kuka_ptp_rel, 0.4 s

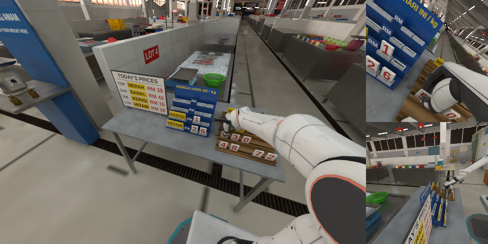R joints -12 1 121 -28 20 25, 619 114 68, 8 1 -100, 100 2 8, 14, tips 21 48 177, 34 83 179, 9 84 178, -14 57 93, -30 55 84. Torso joints 351. Base. Head 20 42. Camera 20 186 637, 70 26 -67, 34 -94 0

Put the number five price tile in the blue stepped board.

PTP_REL {A1 -0.02, A2 0.30, A3 0.29, A4 -0.71, A5 -0.63, A6 1.08}
GRIP(0.0)
SET_thumb({thumb_x 0.1, thumb_y 3.1, thumb_z 0.0})
SET_index({index_x 0.1, index_y -7.6, index_z 0.0})
SET_middle({middle_x 0.0, middle_y -5.7, middle_z 0.1})
